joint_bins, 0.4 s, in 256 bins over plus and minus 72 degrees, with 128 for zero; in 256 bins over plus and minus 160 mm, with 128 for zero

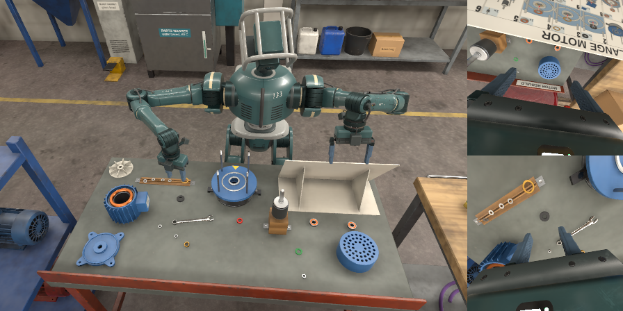R joints 98 76 -97 119 -88 90 -123, 376 -339 910, 0 0 -100, 26 97 0, 52. L joints 116 67 -85 115 98 -104 48, 414 308 1086, 27 6 -96, 0 100 6, 110. Torso joints 332. Base. Camera 1195 -22 1839, -72 -7 -69, -8 100 -1

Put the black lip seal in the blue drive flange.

116 126 113 125 113 106 128 122 128 128 128 128 128 128 128 255 128 128 128 128
